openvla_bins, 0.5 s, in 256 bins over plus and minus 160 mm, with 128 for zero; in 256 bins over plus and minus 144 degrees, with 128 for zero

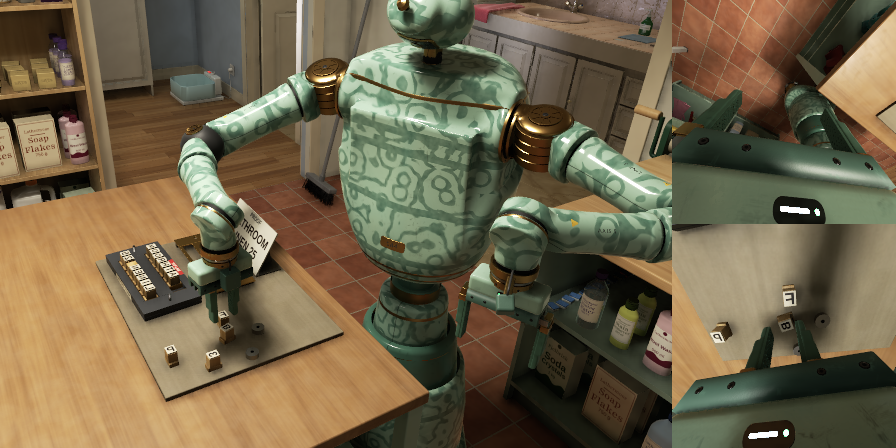R -216 168 1162, -4 87 49, 77 -28 57, 32. L 254 188 953, -4 87 49, -83 -31 47, 110. Base. Camera 799, 4 -87 -49

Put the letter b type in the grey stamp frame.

132 136 130 128 124 126 74 128 128 128 128 128 128 255 128 128 128
